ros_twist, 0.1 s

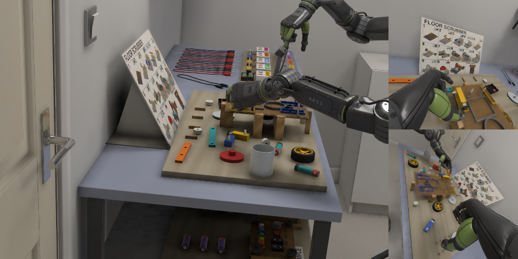R 441 -250 1052, 0 0 -100, 71 70 0, 49, tips 15 3 124, 15 91 125, 6 44 74, -10 40 66, -21 40 59. L 597 95 956, 2 -80 -60, -100 -1 -1, 49, tips 15 -3 124, 15 -91 125, 6 -43 74, -10 -41 64, -22 -39 58. Base. Camera 598 1779 1453, 8 -94 -34, -99 -10 6

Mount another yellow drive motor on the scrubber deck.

right_twist: {linear: {x: 0.000, y: 0.000, z: 0.000}, angular: {x: 0.00, y: 0.00, z: 0.00}}
right_gripper: {position: 0.049}
right_thumb: {thumb_x: 0.000, thumb_y: 0.000, thumb_z: 0.000}
right_index: {index_x: 0.000, index_y: 0.000, index_z: 0.000}
right_middle: {middle_x: 0.000, middle_y: 0.000, middle_z: 0.000}
right_ring: {ring_x: 0.000, ring_y: 0.000, ring_z: 0.000}
right_little: {little_x: 0.000, little_y: 0.000, little_z: 0.000}
left_twist: {linear: {x: 0.003, y: 0.006, z: 0.000}, angular: {x: 0.01, y: 0.03, z: -0.09}}
left_gripper: {position: 0.052}
left_thumb: {thumb_x: 0.004, thumb_y: 0.024, thumb_z: 0.001}
left_index: {index_x: 0.000, index_y: -0.028, index_z: 0.000}
left_middle: {middle_x: 0.000, middle_y: 0.000, middle_z: 0.000}
left_ring: {ring_x: 0.000, ring_y: 0.000, ring_z: 0.000}
left_little: {little_x: 0.000, little_y: 0.000, little_z: 0.000}
cmd_vel: {linear: {x: 0.000, y: 0.000}, angular: {z: 0.00}}
